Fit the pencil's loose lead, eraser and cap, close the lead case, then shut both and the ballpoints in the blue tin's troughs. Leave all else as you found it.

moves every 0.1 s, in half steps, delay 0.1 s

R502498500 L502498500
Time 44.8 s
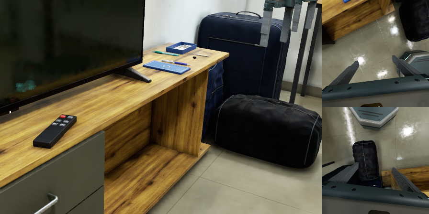C521 R665578711500600500431500427128e737521756 L604573600500600500569500573128e653517531

B503504502
B512514506
B521526511
B528535514
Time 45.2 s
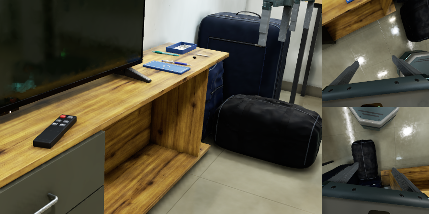C521 R659578709500600500432500426128e732521755 L600572597500600500568500574128e650517529

B530537515
B526532513
B517521509
hold
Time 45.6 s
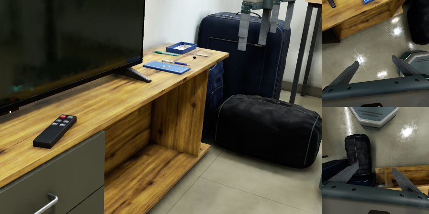C521 R636579701501600500435501424128e708521749 L581574586501600500565499576128e636517521

B501501501
L506492501
B501502501
B503503501
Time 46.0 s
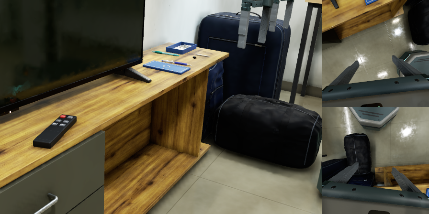C521 R636578700500600500436500423128e705521749 L582573585500600500564500577128e634517519

B504504501
B504505502
B504505502
B504505502
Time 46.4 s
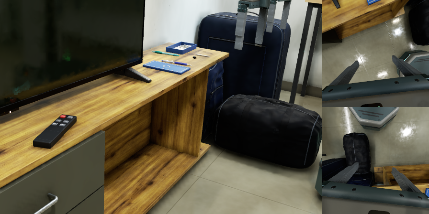C521 R633578699500600500436500423128e702521748 L579573584500600500564500577128e632517518

B505506503
B506507503
B506507503
B506507503
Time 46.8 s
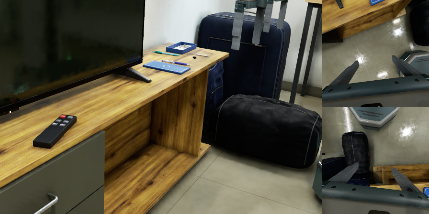C521 R628578697500600500437500423128e698521747 L576573582500600500563500577128e629517517

B506508503
B506508503
B507508503
B507508504
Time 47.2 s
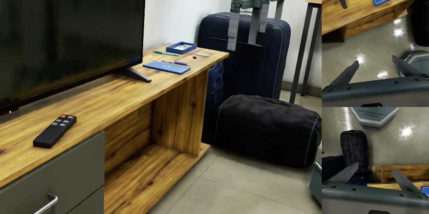C521 R624578695500600500437500422128e692521745 L572573579500600500562500578128e626517514

B507509504
B507508503
B507508503
B506508504
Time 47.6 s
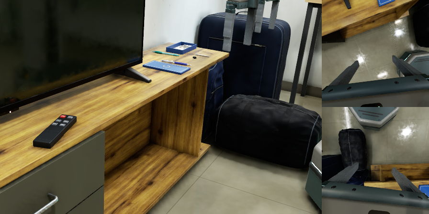C521 R618578693500600500438500421128e686521744 L568573576500600500562500579128e623517512

B506507503
B506507503
B505507503
B505506502
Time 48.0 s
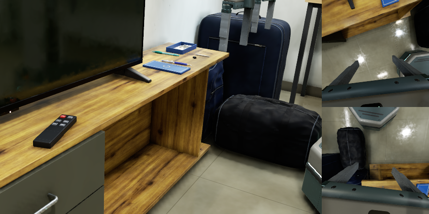C521 R613578691500600500439500421128e681521742 L564573574500600500561500579128e620517510

B504505502
B504505502
B503504502
B503503502
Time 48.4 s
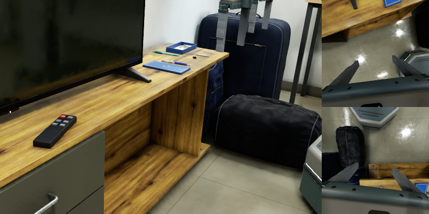C521 R610578689500600500440500420128e677521741 L562573572500600500560500580128e618517508

B502503501
B502502500
hold
hold
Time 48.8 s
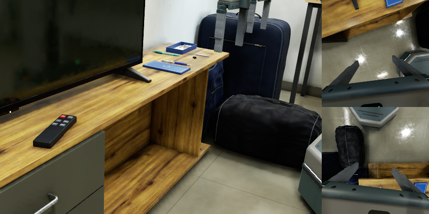C521 R609578688500600500440500420128e675521741 L560573571500600500560500580128e616517508

hold
B500501501
hold
B501501500
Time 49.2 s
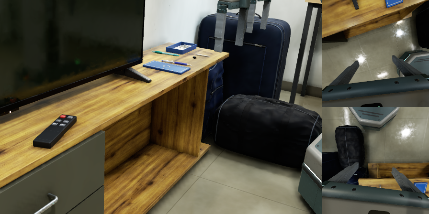C521 R608578688500600500440500420128e675521740 L560573571500600500560500580128e616517507

B502501500
B502502501
hold
B501502501
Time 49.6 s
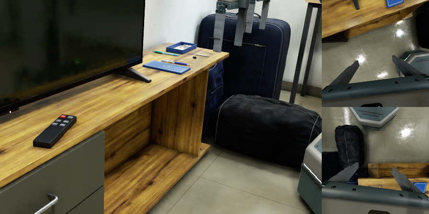C521 R607579688500600500440500420128e674521740 L560573570500600500560500580128e616517507

B502503501
B503503501
B503503501
B502503501
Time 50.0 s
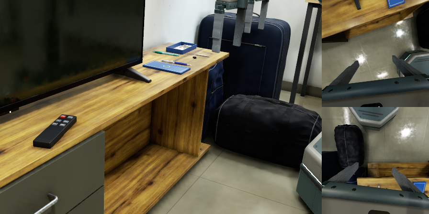C521 R606578687500600500440500420128e672521740 L558573569500600500560500580128e615517506

B502503501
B503503502
B503504502
B503504502
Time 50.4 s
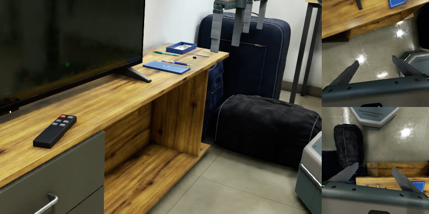C521 R604578686500600500441500419128e670521739 L557573568500600500559500581128e614517506

B503504501
B503504501
B503504502
B504504502
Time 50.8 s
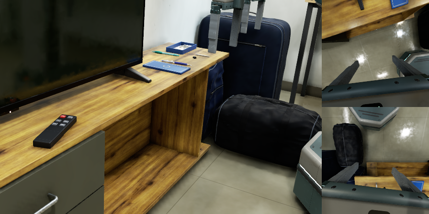C521 R601578685500600500441500419128e668521738 L555573567500600500559500581128e612517504

B504504502
B503504502
B503504502
B504504501
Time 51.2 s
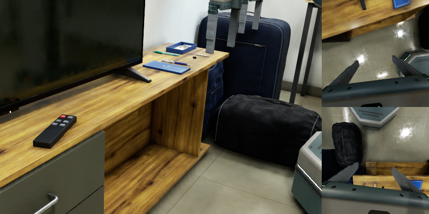C521 R599579684500600500442500419128e665521737 L553573565500600500558500581128e610517503

B504504502
B503504502
B503504502
B503504501
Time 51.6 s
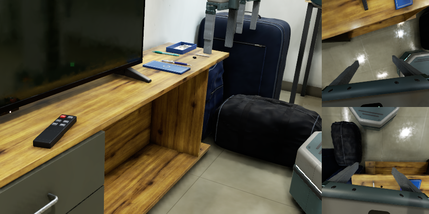C521 R596579682500600500442500419128e662521736 L551573564500600500558500581128e609517502

B503504501
B503504502
B503504502
B503503501
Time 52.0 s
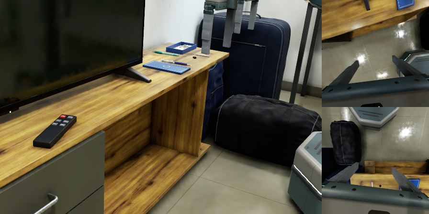C521 R594578681500600500442500418128e659521735 L549573562500600500558500582128e607517501

B503503501
B503503502
B502503501
B502503501
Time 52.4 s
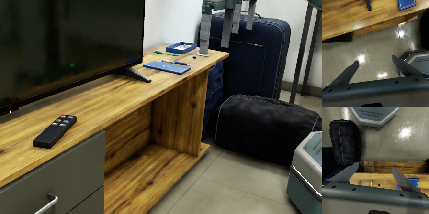C521 R592578680500600500443500418128e657521734 L548573561500600500557500582128e606517500

B502503501
B502502501
B502502501
hold
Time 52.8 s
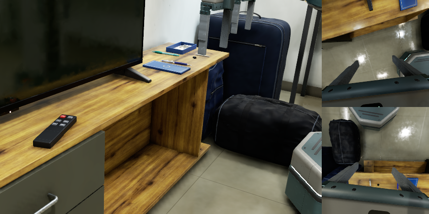C521 R590578679500600500443500418128e655521734 L546573560500600500557500582128e605517499

B501501501
hold
B501501500
hold
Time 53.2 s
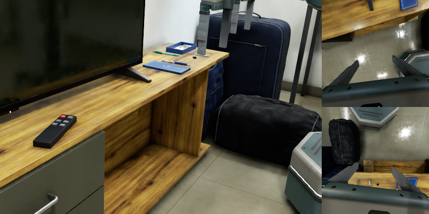C521 R589578679500600500443500418128e654521733 L546573559500600500557500582128e604517498

hold
B502502501
B507509504
B516520508
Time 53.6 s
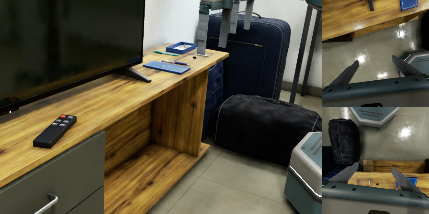C521 R589578678500600500443500418128e653521733 L545573559500600500557500582128e604517498

B525531513
B532539516
B535544518
B536545518
